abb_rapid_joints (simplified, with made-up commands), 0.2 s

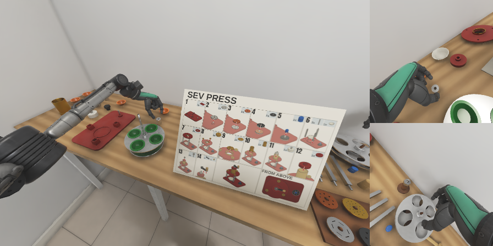R joints 129 89 -115 61 105 -62 -29, 460 -686 131, 0 0 -100, 100 -5 0, 42, tips 15 8 124, 15 86 125, 7 44 74, -10 41 66, -21 39 59. L joints 78 28 -56 52 89 -67 -16, 668 141 65, -19 -26 -95, -82 58 1, 26, tips 15 -18 124, 15 -75 125, 6 -43 74, -10 -40 66, -22 -39 60. Torso joints 235. Base. Head 0 32. Camera 149 -1 436, 77 0 -64, 0 -100 0
T_ROB_R: MoveAbsJ [128.7,89.1,-115.1,60.7,104.9,-62.3,-29.1], v10, fine, tool0;
T_ROB_R: g_MoveTo 41.7;
T_ROB_R: Set_thumb [14.8,7.8,124.2];
T_ROB_R: Set_index [14.6,85.6,125.5];
T_ROB_R: Set_middle [6.5,43.5,74.3];
T_ROB_R: Set_ring [-9.6,40.7,65.6];
T_ROB_R: Set_little [-21.3,39.4,59.3];
T_ROB_L: MoveAbsJ [78.0,27.9,-55.9,52.1,89.1,-67.4,-15.6], v10, fine, tool0;
T_ROB_L: g_MoveTo 25.9;
T_ROB_L: Set_thumb [15.4,-18.4,124.4];
T_ROB_L: Set_index [15.3,-75.3,125.5];
T_ROB_L: Set_middle [6.3,-43.4,74.2];
T_ROB_L: Set_ring [-10.2,-40.2,66.0];
T_ROB_L: Set_little [-21.6,-39.1,59.6];
Set_torso [234.9];
Set_base [0.0,0.0,0.0];
Set_head [0.0,32.1];

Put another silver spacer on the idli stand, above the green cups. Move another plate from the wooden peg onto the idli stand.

T_ROB_R: MoveAbsJ [124.8,89.1,-116.9,59.6,107.5,-56.9,-29.7], v200, fine, tool0;
T_ROB_R: g_MoveTo 41.6;
T_ROB_R: Set_thumb [14.8,8.1,124.2];
T_ROB_R: Set_index [14.7,85.8,125.5];
T_ROB_R: Set_middle [6.6,43.5,74.4];
T_ROB_R: Set_ring [-9.7,40.8,64.8];
T_ROB_R: Set_little [-21.1,39.4,59.3];
T_ROB_L: MoveAbsJ [78.0,27.9,-55.9,52.2,89.1,-67.4,-15.6], v10, fine, tool0;
T_ROB_L: g_MoveTo 25.8;
T_ROB_L: Set_thumb [15.0,-17.5,124.6];
T_ROB_L: Set_index [15.3,-75.5,125.5];
T_ROB_L: Set_middle [6.2,-43.2,74.9];
T_ROB_L: Set_ring [-10.3,-40.3,66.7];
T_ROB_L: Set_little [-21.3,-39.1,59.4];
Set_base [0.0,0.1,0.0];
